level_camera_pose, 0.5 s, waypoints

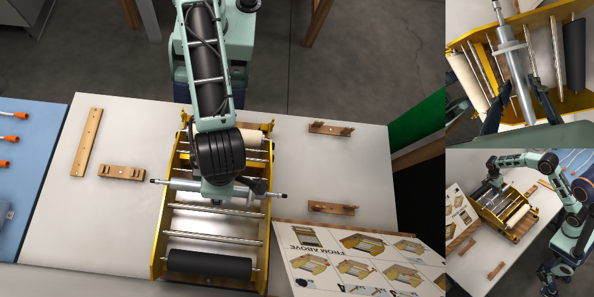R -2 648 122, -1 100 0, -11 0 -99, 46. Base. Camera 871, 1 94 33, 100 -1 0
R500662281499600500489500401046 B500500500

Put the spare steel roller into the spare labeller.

R500662280499600500489500401025
